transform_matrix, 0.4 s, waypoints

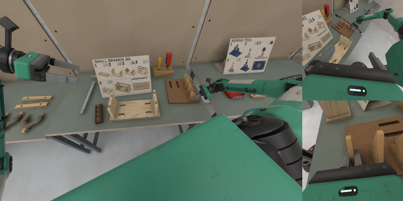R 457 -555 53, 33 75 -57, 92 -40 0, 11. L 512 79 447, -8 -85 -52, -98 -4 21, 110. Base. Camera 122 -34 678, 55 -27 -79, -43 -90 0
right matrix: 0.227 0.915 0.332 0.457 0.523 -0.402 0.752 -0.555 0.822 0.003 -0.570 0.053; gripper: 0.011
left matrix: 0.195 -0.978 -0.077 0.512 -0.525 -0.038 -0.850 0.079 0.828 0.207 -0.521 0.447; gripper: 0.110
base: 0.000 0.000 0.000

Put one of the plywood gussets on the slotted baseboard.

right matrix: 0.284 0.884 0.371 0.476 0.438 -0.464 0.770 -0.533 0.853 -0.056 -0.519 0.127; gripper: 0.000
left matrix: 0.195 -0.978 -0.077 0.512 -0.523 -0.037 -0.851 0.079 0.830 0.207 -0.519 0.447
